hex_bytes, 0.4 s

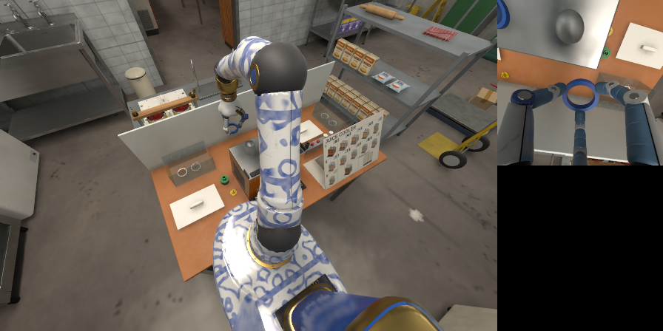R -73 555 565, 0 100 1, -98 0 -21, 50, tips 0 -32 146, 29 17 146, -29 17 146. Base. Camera 878, 0 84 55, 100 0 0

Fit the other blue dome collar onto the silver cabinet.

B2A5737C48087F2881BFE800800800800800800800800800800800800
